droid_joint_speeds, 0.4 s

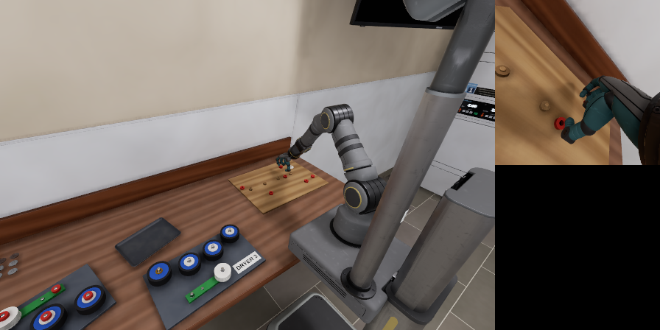R joints 14 42 -10 97 -106 -17 96, 564 -152 881, 0 0 -100, 100 -5 0, 31, tips 13 9 91, 13 69 91, 5 36 62. Torso joints 586. Base. Camera -183 633 1540, 69 -51 -51, -58 -81 3

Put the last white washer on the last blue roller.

[0.12, 0.64, -0.35, -0.93, -0.20, -0.39, 0.51, 0.62, 0.000, 0.000, 0.000, 0.000, 0.000, 0.000, 0.000, 0.000, 0.000, 0.000, 0.000, 0.000, 0.000]
